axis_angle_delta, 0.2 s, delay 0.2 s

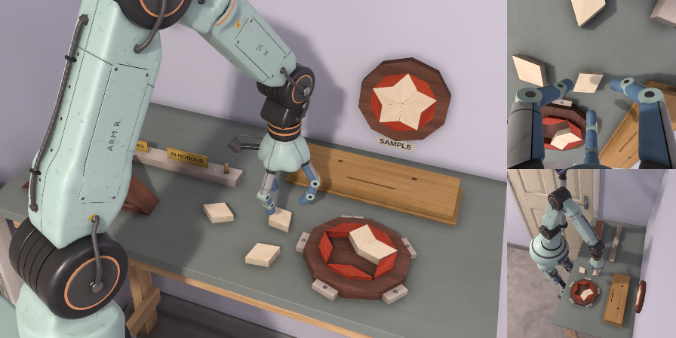R 397 -36 939, 3 0 -100, 100 5 3, 63, tips 0 -39 147, 34 20 147, -34 19 147. Base. Camera -283 -524 1621, 62 51 -59, 64 -77 1

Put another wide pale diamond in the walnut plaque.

position: -0.2 0.6 -1.6; rotation: 0.33 0.87 0.36 1.7; gripper: 6.3; thumb: 0.0 0.0 0.0; index: 0.0 0.0 0.0; middle: 0.0 0.0 0.0
base: 0.0 0.0 0.0
